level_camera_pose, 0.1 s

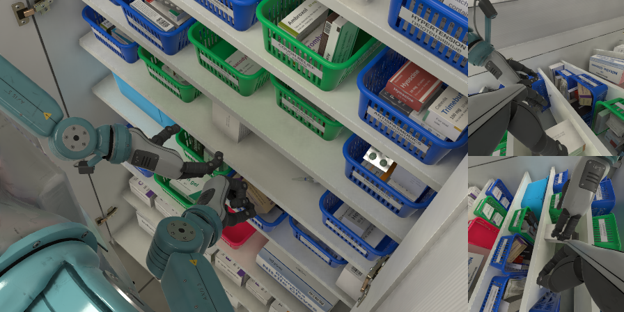R 63 898 432, 70 70 14, -13 -7 99, 0, tips 15 41 124, 17 52 125, 7 44 69. L -34 887 549, 58 46 67, -76 0 65, 82, tips 15 2 124, 21 -95 125, 4 -95 125. Camera 1956, 4 86 51, 100 -4 0
R516725358570570514487493599000t500500500i500500500m500500500 L491722387558546567424500565082t500500500i500500500m500500500

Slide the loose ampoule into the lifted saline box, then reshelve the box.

Rt500503499i501497499 L492722387558546568424500565082t500499500
